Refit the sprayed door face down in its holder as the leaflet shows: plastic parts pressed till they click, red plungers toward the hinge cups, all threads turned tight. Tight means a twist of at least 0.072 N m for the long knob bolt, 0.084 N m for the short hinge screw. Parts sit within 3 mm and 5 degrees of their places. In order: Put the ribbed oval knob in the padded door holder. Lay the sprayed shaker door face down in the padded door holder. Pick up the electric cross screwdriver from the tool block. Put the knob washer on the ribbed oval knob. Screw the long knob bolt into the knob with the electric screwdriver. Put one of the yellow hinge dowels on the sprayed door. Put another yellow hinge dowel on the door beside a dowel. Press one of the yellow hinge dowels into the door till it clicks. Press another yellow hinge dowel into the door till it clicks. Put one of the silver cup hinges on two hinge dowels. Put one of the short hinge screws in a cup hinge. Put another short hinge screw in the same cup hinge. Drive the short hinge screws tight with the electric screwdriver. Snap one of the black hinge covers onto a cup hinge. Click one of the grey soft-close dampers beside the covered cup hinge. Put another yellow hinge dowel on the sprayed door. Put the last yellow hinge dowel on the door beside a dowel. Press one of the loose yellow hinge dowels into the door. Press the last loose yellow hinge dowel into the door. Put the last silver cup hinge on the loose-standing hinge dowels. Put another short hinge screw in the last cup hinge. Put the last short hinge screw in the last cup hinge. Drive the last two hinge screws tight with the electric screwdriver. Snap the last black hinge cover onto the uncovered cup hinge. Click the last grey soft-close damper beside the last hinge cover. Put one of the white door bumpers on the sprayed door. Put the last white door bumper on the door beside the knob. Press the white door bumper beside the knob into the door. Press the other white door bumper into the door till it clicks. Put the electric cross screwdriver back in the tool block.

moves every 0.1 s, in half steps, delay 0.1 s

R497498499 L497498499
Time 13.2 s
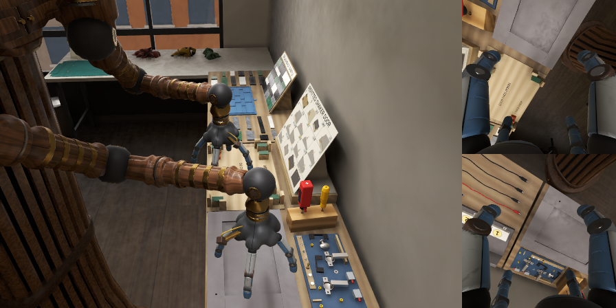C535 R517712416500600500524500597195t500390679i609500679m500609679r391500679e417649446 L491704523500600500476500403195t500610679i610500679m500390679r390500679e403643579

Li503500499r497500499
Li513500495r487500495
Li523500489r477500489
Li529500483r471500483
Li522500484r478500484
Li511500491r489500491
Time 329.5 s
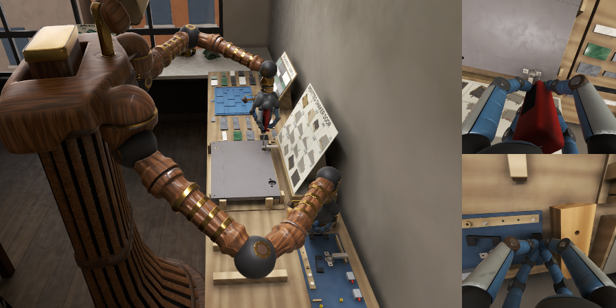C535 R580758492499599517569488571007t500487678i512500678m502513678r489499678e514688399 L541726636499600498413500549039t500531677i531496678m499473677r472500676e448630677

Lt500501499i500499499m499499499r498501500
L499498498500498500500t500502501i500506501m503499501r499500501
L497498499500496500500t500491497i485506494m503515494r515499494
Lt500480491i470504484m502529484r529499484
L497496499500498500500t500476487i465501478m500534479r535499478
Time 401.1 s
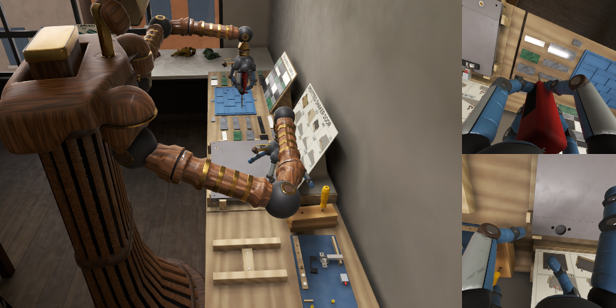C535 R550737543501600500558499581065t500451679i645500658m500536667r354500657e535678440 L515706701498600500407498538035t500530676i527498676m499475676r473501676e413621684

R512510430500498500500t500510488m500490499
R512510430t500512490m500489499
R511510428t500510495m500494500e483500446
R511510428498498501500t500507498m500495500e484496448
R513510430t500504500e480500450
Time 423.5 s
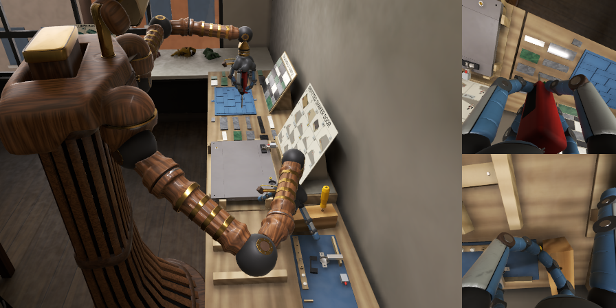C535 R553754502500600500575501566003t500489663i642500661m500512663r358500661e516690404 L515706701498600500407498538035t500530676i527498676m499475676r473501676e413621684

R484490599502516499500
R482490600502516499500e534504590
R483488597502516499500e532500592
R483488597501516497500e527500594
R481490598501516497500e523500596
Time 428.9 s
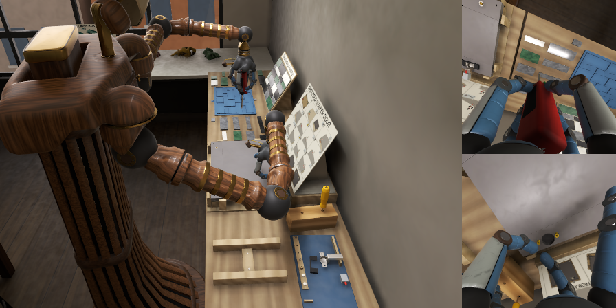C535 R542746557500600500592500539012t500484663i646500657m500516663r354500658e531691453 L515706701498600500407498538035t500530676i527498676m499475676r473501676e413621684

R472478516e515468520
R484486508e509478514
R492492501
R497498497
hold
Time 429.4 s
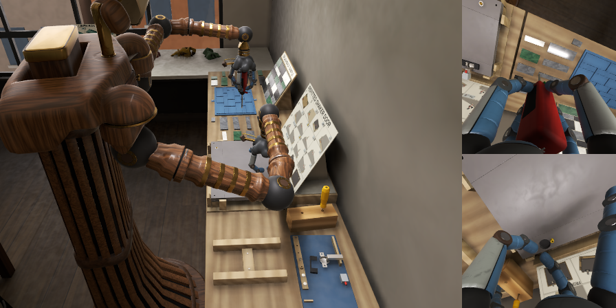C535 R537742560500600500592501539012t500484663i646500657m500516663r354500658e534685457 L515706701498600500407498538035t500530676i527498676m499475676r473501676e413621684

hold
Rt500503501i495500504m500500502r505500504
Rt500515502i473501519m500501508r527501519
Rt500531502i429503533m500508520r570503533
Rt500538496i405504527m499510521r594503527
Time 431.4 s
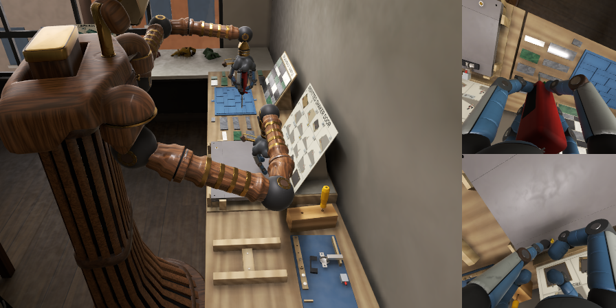C535 R537742560499600500591501541015t500500679i534500633m500534632r466500632e534685457 L515706701498600500407498538035t500530676i527498676m499475676r473501676e413621684

R514506497502474499500
R518508498500470500500
R518508498499468498500
R516508498499468498500e508482504
R516508498500472500500
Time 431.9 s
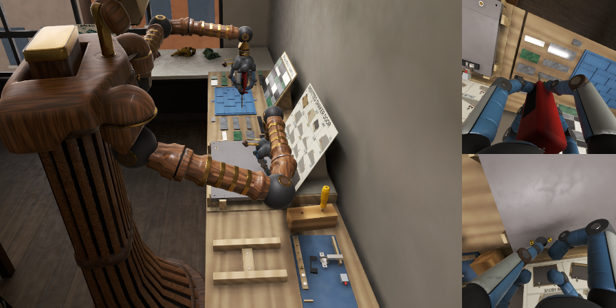C535 R542745561500600499577500564015t500500679i534500633m500535632r466500632e534683457 L515706701498600500407498538035t500530676i527498676m499475676r473501676e413621684

R512510498500478500500
R506516498502488499500
R501514497502494499500
R499506496
hold
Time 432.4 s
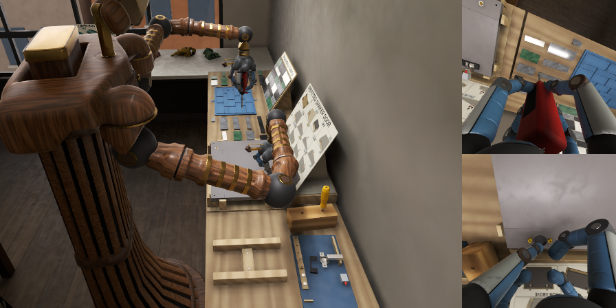C535 R544748561500600500566500575015t500500679i534500633m500535632r466500632e535682457 L515706701498600500407498538035t500530676i527498676m499475676r473501676e413621684

hold
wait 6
R500504481
R501512466
R501518468
R499520479
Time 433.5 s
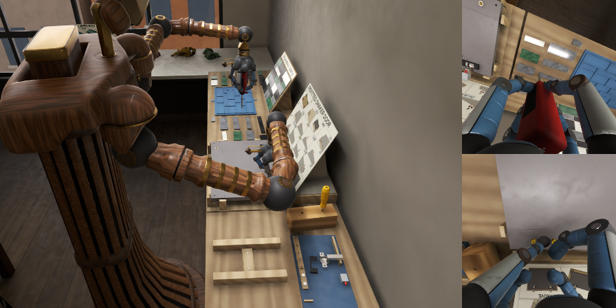C535 R544750557500600500567500575015t500500679i534500633m500535632r466500632e534683453 L515706701498600500407498538035t500530676i527498676m499475676r473501676e413621684

R499518490
R496514495
R497514497
R497518497
R497522497t500498501e499502504
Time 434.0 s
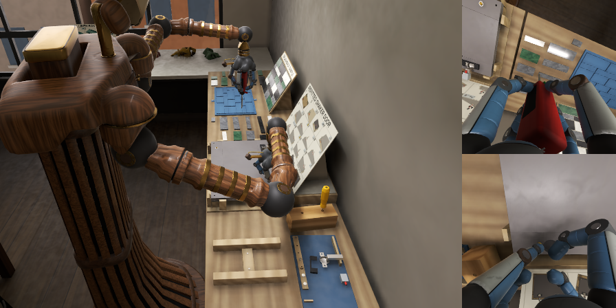C535 R544754555500600500567500575013t500502678i534500633m500535632r466500632e533686451 L514706701498600500407498538035t500530676i527498676m499475676r473501676e413621684

R497526499e498506507
R500528500t500496502
R500530500t500494503
R500532500
R503530501t500491505
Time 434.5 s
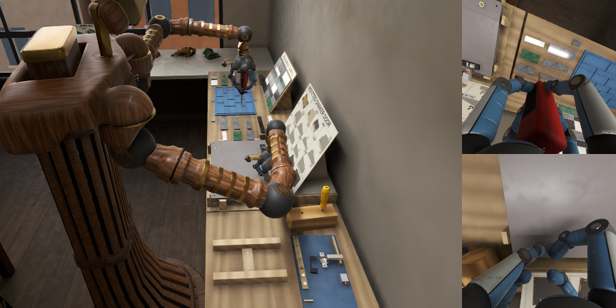C535 R544756554500600500567500575010t500505676i534500633m500535632r466500632e533686450 L514705701498600500407498538035t500530676i527498676m499475676r473501676e414621684

hold
R503526503
R503510503t500489506
R501490504t500488506
R500474511t500489506
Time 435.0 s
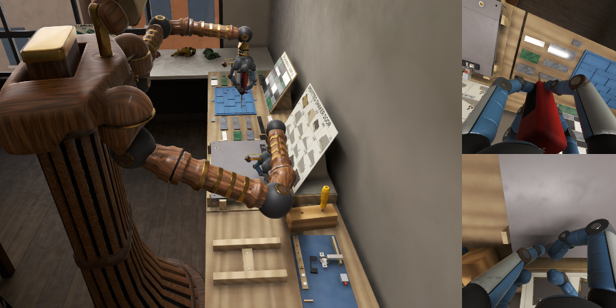C535 R544756554500600500567500575012t500503677i534500633m500535632r466500632e533687451 L514706701498600500407498538035t500530676i527498676m499475676r473501676e414621684

R495464521t500492504
R494470538t500502499e510478545
R494488551t500507497e506482559
R497504546t500507497
R498512530
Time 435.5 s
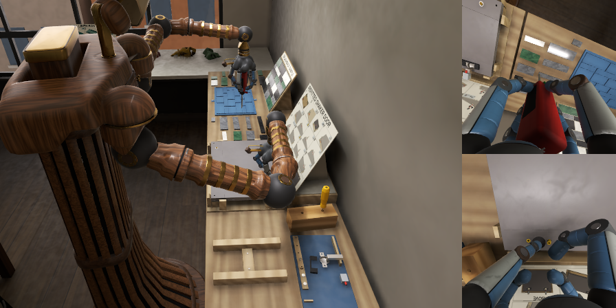C535 R544750563500600500567500575019t500496681i534500633m500535632r466500632e535683459 L514706701498600500407498538035t500530676i527498676m499475676r473501676e413621684

R498514513
R496514501
R497514497
R497516497
R499522496 Lt499477487i467502478m501531480r533500479
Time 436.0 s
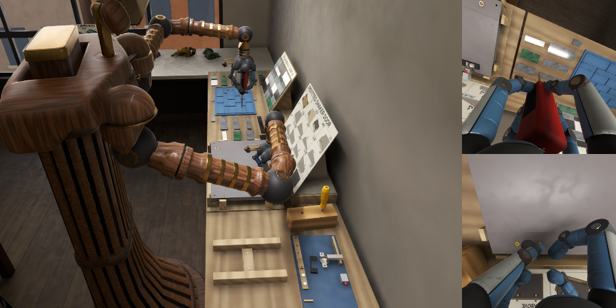C535 R544754568500600500567500575013t500502678i534500633m500535632r466500632e534684463 L515706701498600500407498538035t500530676i527498676m499475676r473501676e413621684

R499528498t500497501
R499532498
R499530498t500495502
R502532499t500494503 Lt499478488i467501479
Rt500492505 Lt499478488
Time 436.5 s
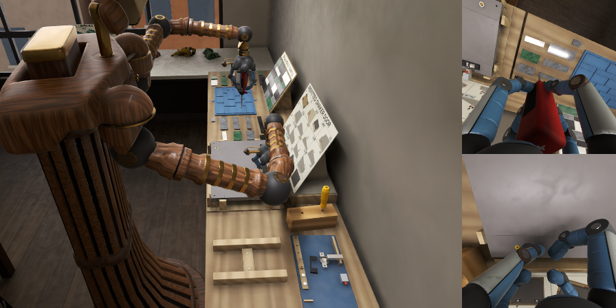C535 R543756567500600500567500575010t500505675i534500633m500535632r466500632e533686463 L514705701498600500407498538035t500530676i527499676m499475676r473501676e414621684

Lt499477488
R503524501t500490506 Lt499477487
R503506501e502496506
R501484497t500490506e506486504
R499466485t500491505e507484491
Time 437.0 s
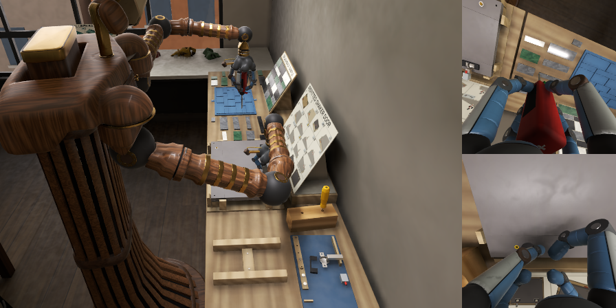C535 R543756568500600500567500575012t500503677i534500633m500535632r466500632e533685464 L514706701498600500407498538035t500530676i527499676m499475676r473501676e414621684

R498454471t500493504e508482480
R498464463t500502499e506488475
R498482465t500505497e502494476
R499494479t500505497
hold
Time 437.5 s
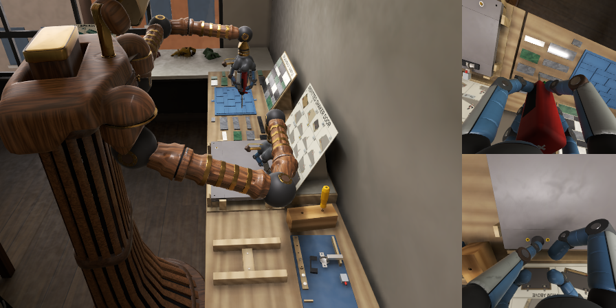C535 R544749561500600500567500575018t500497680i534500633m500535632r466500632e535682457 L514705701498600500407498538035t500530676i527499676m499475676r473501676e413621684

R499500498t500501500
hold
hold
hold
hold
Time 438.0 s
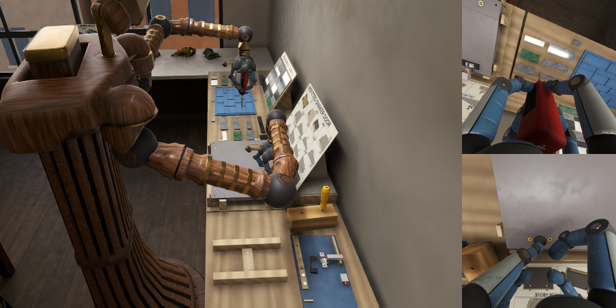C535 R544748561500600500567500575015t500500679i534500633m500535632r466500632e535682456 L515706701498600500407498538035t500530676i527499676m499475676r473501676e413621684

Lt499477487i467500479m500532480r534499479
hold
hold
R494500483
R490498465
R488498453
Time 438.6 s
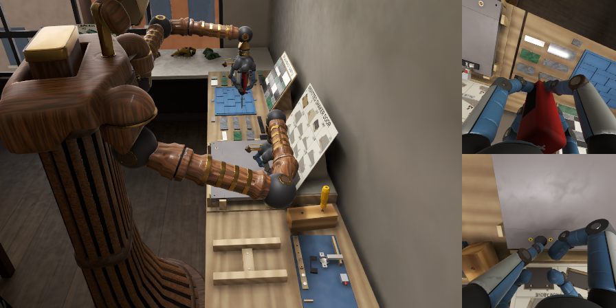C535 R544748560500600500567500575015t500500679i534500633m500535632r466500632e535682455 L515706701498600500407498538035t500530676i527499676m499475676r472501676e413621684

R489498451
R491500461
R493500473
R495498487
R498498494
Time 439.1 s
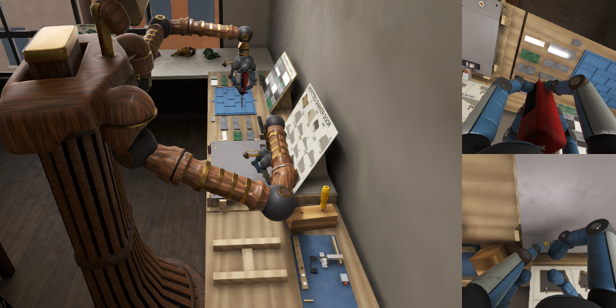C535 R541749549500600500567500575015t500500679i534500633m500535632r466500632e533684445 L515706701498600500407498538035t500530676i527499676m499475676r472501676e413621684

hold
Lt499477487i468500479m501532479r534499478
Lt499477487
Lt499477487
R499498496 Lt499477487
Lt499477487
Lt499477487r534498478
Lt499477487
Lt499478487i468499480
Lt499478487
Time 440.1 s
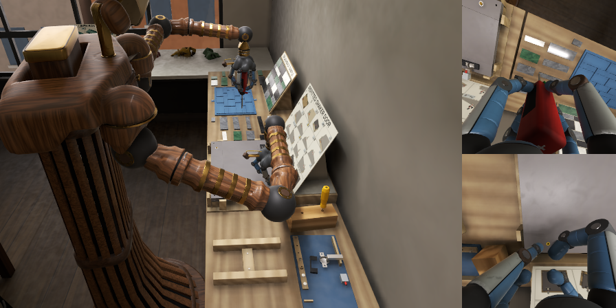C535 R541748549500600500567500575015t500500679i534500633m500535632r466500632e533684445 L515706701498600500407498538035t500529676i527498676m499475676r473501676e413621684

Rt500495502i501500504m500501505r499500505 Lt499478487
Rt500473509i512500524m500511525r488500525 Lt499478487
Rt500434511i540500544m500540544r460500544 Lt499478487
Rt500411501i559500539m500559539r441500539 Lt499478487
Rt500427491i555500519m500555519r445499519 Lt499478488
Rt500461490 Lt499478488
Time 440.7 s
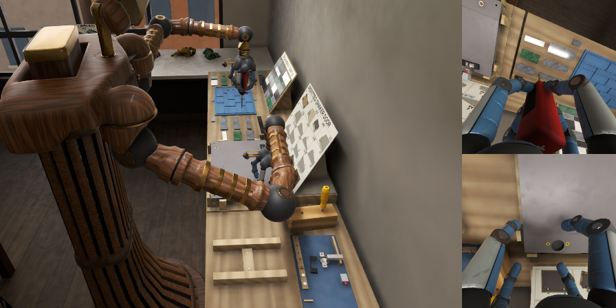C535 R541748549500600500567500575146t500418689i583500680m500584680r416501680e533684445 L515706701498600500407498538035t500529676i527498676m499475676r473501676e413621684

Rt500483493i514500499m500515499r486500499 Lt499478487
Rt500493497i509500499m500509499r491500499 Lt499478487
Ri506500499m500505499 Lt499478488
Rm500502499 Lt499478488
Lt499478488
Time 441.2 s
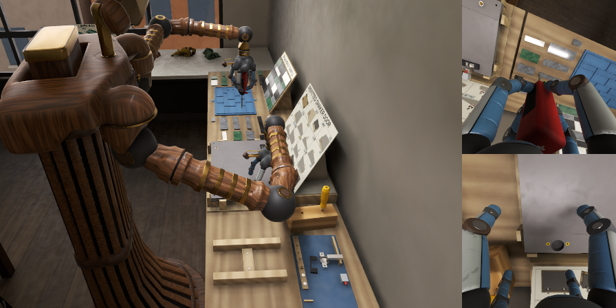C535 R541748549500600500567500575195t500391679i609500679m500609679r390500679e533684445 L515706701498600500407498538035t500529676i527498676m499475676r473501676e413621684

R499494496 Lt499478488
R499486496 Lt499478488
R499478498 Lt499478488
R499474498e508482506 Lt499478488
R498472494 Lt499478488
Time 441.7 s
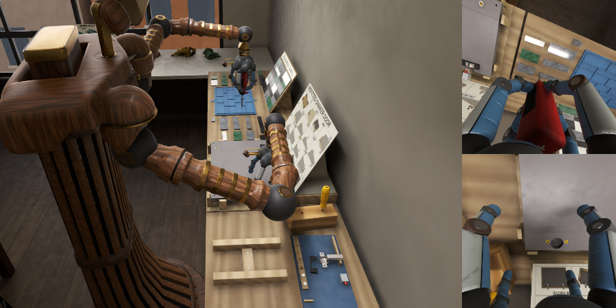C535 R542745549500600500567500575195t500390679i609500679m500609679r390500679e534683445 L515706701498600500407498538035t500529676i527498676m499475676r473501676e413621684

R499468490 Lt499478488
R502472480t500506500i495500500m500494500r506500500 Lt499478487
R506482468t500511500i489500500m500489500r511500500 Lt499478487
R506494458500502500500t500511500i489500500m500488500r511500500 Lt499478487
R508502451t500508499i490500499m500489499r510500499 Lt499478488
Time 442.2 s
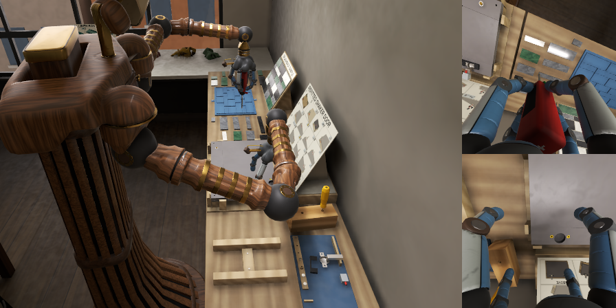C535 R543739544500600500567500574181t500399679i601500680m500600679r399500680e535680441 L515706701498600500407498538035t500529676i527498676m499475676r473501676e413621684

R508504451t500506500i490500500m500489500r510500500e492500460 Lt499478488
R508504451t500505500i489500500m500488500r510500500e493496462 Lt499478487m500533478
R509504452t500506500i489500500m500487500r511500500 Lt499478487
R511506452t500507500i489500500m500488500r511500500 Lt499478487
R513506451t500508500i489500500m500488500r511500500 Lt499478487
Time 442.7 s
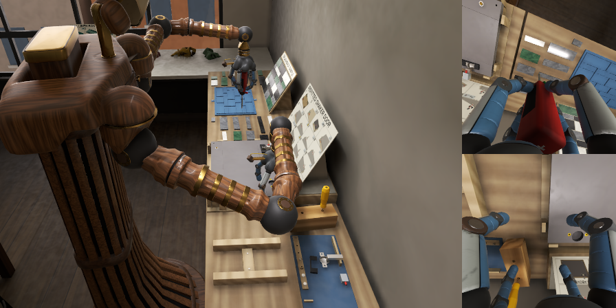C535 R545741531500600500567500574151t500410679i584500679m500581679r416500679e532681429 L515706701498600500407498538035t500529676i527498676m499475676r473501676e413621684

R513504451500502500500t500508500i489500500m500488500r511500500 Lt499478487
R515504452t500509500i489500500m500488500r511500500 Lt499478487
R516504454t500509500i488500500m500488500r511500500e489494470 Lt499478487
R518504455t500509500i488500500m500488500r512500500e490494472 Lt499478487
R520504455t500509500i488500500m500488500r512500500e490496472 Lt499478487
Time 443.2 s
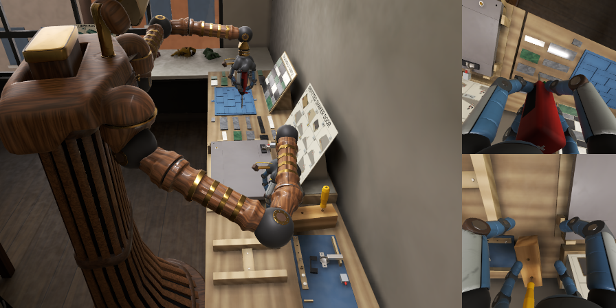C535 R550742519500600500568500573119t500424679i566500679m500563679r433500679e528681418 L515706701498600500407498538035t500529676i527498676m499475676r473501676e413621684

R520506455t500511500i488500500m500488500r512500500e488500472 Lt499478487
R523504456t500512500i487500500m500488500r513500500e489496474 Lt499478487
R523504456500502500500t500512500i487500500m500488500r513500500e490494476 Lt499478487
R523504456t500512500i487500500m500488500r513500500 Lt499478487
R523504456t500513500i487500500m500488500r513500500 Lt499478488
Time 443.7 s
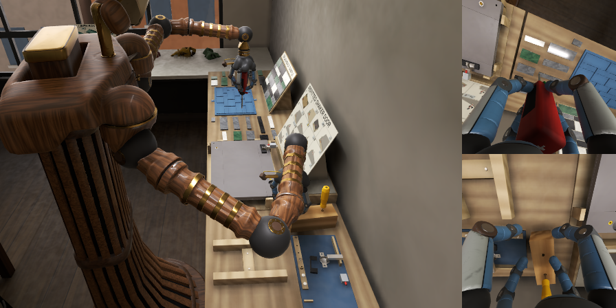C535 R557744507500600500568500573083t500442679i547500679m500545679r452500679e524680409 L515706701498600500407498538035t500529676i527498676m499475676r473501676e413621684

R523504458t500513500i487500500m500488500r513500500 Lt499478488m501533478
R523504458t500513500i494500500m500494500r508500500 Lt499478488
R525502457t500513499i493500499m500495499r507500499 Lt499478488
R525502457t500506499i497500499m500498499r503500499 Lt499478488
R526504459500502500500t500506497i486500495m500487495r514500495 Lt499478488
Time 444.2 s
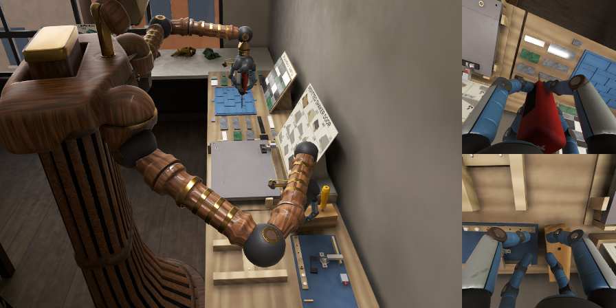C535 R564745496500600500568500573049t500464679i533500679m500532679r467500679e520680401 L515706701498600500407498538035t500529676i527498676m499475676r473501676e413621684

R526504459t500501500i498500500m500499500r502500500e495490487 Lt499478488i469499481
R526504459t500502501 Lt499478488
R528504460i505500502r495500502 Lt499478488
R529504462i501500500m500501500r499500500 Lt499478488
R531502462t500509496i486500494m500486494r514500494 Lt499478488
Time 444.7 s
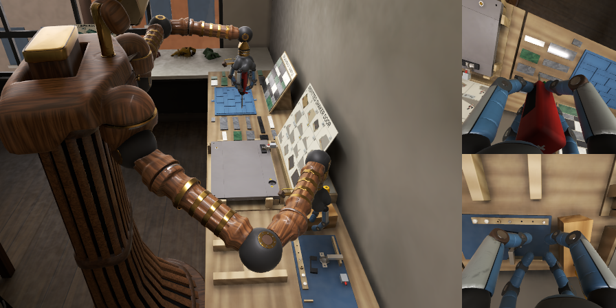C535 R572747486499600500569500572044t500467679i530500679m500530678r470500679e517679396 L515706701498600500407498538035t500529676i527498676m499475676r473501676e413621684

R531502462499502498500t500502500i501500500m500501500r499500500 Lt499478488
R531504462t500503499i496500498m500496499r504500498 Lt499478488
R531504462t500497502i508500503m500508503r492500503 Lt499478488
R532504463m500505502r495500502e504490499 Lt499478488i469498481
R532502465m500505502e506488500 Lt499478488
